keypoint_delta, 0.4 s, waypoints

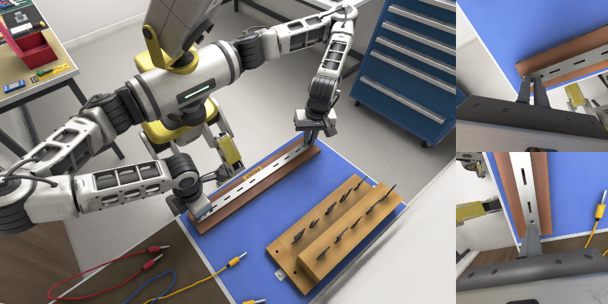R -130 659 296, 0 100 -1, 62 -1 -78, 0. L 215 661 535, 1 100 -1, -100 1 1, 9. Base. Camera 1439, -6 79 60, 100 7 0

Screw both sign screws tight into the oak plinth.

R500506500489500513508500488 L500504500509500500491500501 B500500500
